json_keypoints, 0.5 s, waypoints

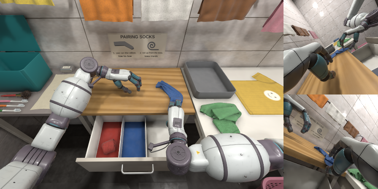R 576 -154 866, 70 -15 -70, 68 -15 72, 40, tips 22 27 153, 30 88 154, 6 89 154. L 708 47 899, 0 -50 -87, 0 87 -50, 36, tips 21 -30 153, 30 -86 154, 6 -86 154. Base. Head 0 48. Camera 208 0 1409, 67 0 -74, 0 -100 0
{"right": {"points": [492.0, -136.6, 949.8, 555.8, -149.9, 844.6, 596.9, -159.0, 888.0], "thumb": [21.8, 27.2, 153.2], "index": [29.8, 87.6, 154.5], "middle": [6.0, 88.5, 154.2]}, "left": {"points": [707.1, 107.1, 1002.6, 707.5, 71.1, 884.7, 707.6, 22.7, 912.8], "thumb": [21.3, -29.8, 153.0], "index": [30.0, -86.2, 154.5], "middle": [5.9, -86.0, 154.5]}, "base": [0.0, 0.0, 0.000], "head": [0.000, 0.837]}

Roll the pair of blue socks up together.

{"right": {"points": [490.6, -135.3, 941.8, 554.5, -148.6, 836.8, 595.3, -157.7, 879.9], "thumb": [20.8, 27.2, 153.3], "index": [29.8, 88.4, 154.3], "middle": [6.0, 88.2, 154.1]}, "left": {"points": [707.1, 106.8, 1002.8, 707.5, 70.8, 884.9, 707.6, 22.3, 913.0], "thumb": [21.5, -29.5, 153.1], "index": [30.0, -86.1, 154.5]}, "base": [-0.1, 0.0, 0.000], "head": [0.000, 0.835]}
